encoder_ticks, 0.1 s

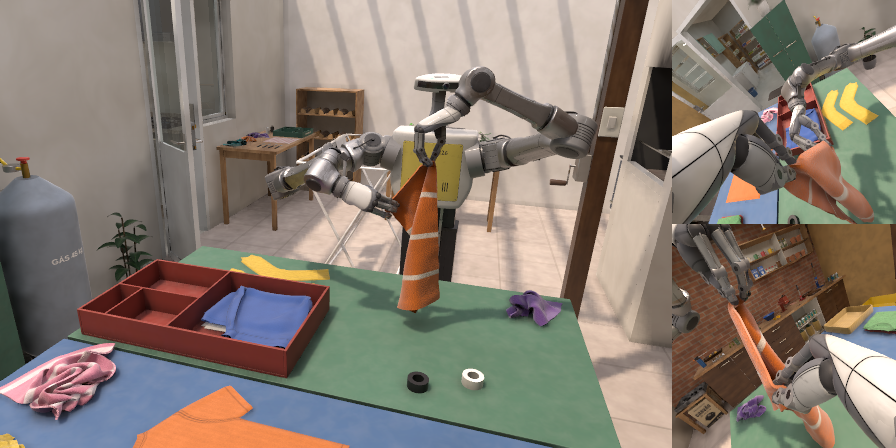R joints 53 55 -31 112 118 -57 37, 559 -60 1174, -57 68 -46, 76 65 0, 0, tips 17 41 135, 26 56 136, 9 55 137, -11 51 132. L joints 99 54 -53 102 110 -76 7, 591 32 1326, 0 1 -100, -34 94 1, 0, tips 17 -39 134, 25 -54 136, 2 -52 135, -11 -50 131. Torso joints 750. Base. Camera 1872 161 1595, -90 -27 -34, -29 96 2
2650,2669,1698,3317,3393,1405,2470,0,17,41,135,26,56,136,9,55,137,-11,51,132,3173,2659,1450,3210,3295,1183,2127,0,17,-39,134,25,-54,136,2,-52,135,-11,-50,131,750,0,0,2048

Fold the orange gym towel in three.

2663,2712,1686,3357,3342,1425,2517,0,22,77,117,20,36,126,5,41,129,-11,51,132,3183,2677,1428,3245,3256,1205,2223,0,21,-71,119,20,-33,125,5,-42,129,-11,-51,132,750,0,0,2048
